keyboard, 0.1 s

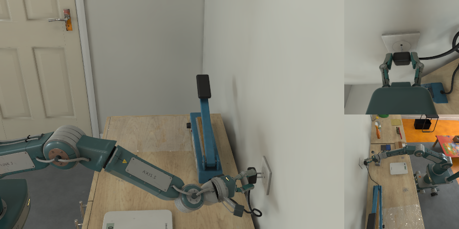R 223 716 890, 91 1 41, -2 100 1, 39. Base. Camera 916, 0 49 87, 100 1 0

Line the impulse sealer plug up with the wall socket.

> d2 x39
